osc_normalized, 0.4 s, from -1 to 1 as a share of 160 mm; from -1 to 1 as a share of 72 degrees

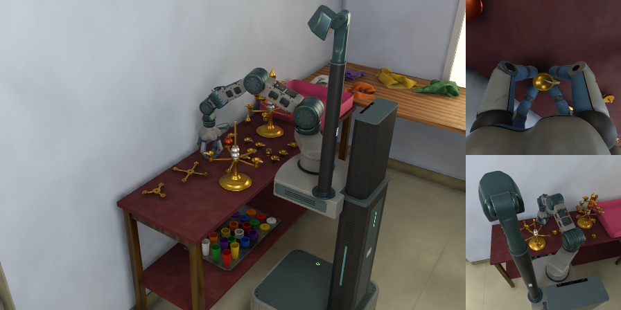R 644 -10 29, 0 0 -100, -11 99 0, 37, tips 0 -28 157, 28 0 157, 0 27 157, -28 0 157. Base. Camera -709 1617 1273, 51 -69 -51, -80 -60 0

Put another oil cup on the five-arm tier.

[-0.057, 0.013, 0.297, 0.003, 0.001, -0.251, 0.73, 0.000, 0.000, 0.000, -0.008, 0.000, 0.000, 0.000, 0.000, 0.000, 0.000, 0.000, 0.000, 0.000, 0.000, 0.000]
